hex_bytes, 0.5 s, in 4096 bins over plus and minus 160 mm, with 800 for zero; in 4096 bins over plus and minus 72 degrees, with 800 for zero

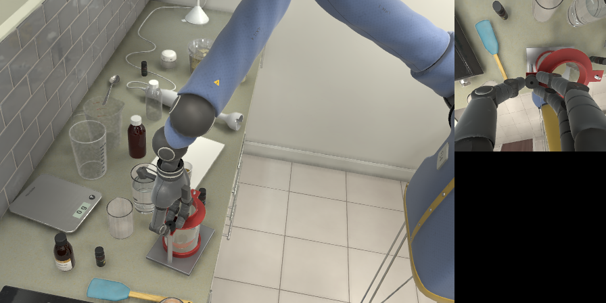R -61 944 790, 1 100 0, 47 -1 88, 17, tips 0 -20 176, 15 20 177, -15 17 178. Base. Camera 2022, 6 66 75, 100 -8 0

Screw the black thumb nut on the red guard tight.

8178018038067EEE22FE2800800800800800800800800800800800800
